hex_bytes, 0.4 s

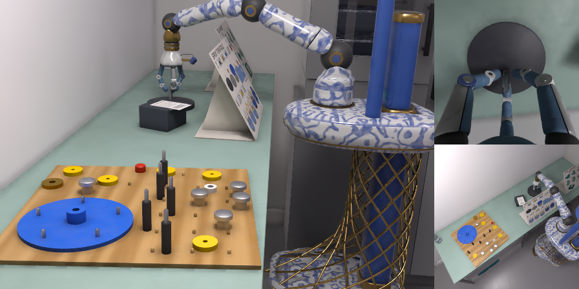R -168 456 2055, -1 100 0, -73 -1 -68, 26, tips 0 -21 146, 18 8 146, -19 12 147. Base. Camera 530, 1 32 95, 100 -2 0

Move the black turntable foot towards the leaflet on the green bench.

7E980B8CD800800800CD78008008007F780D8018127F07FD800800800
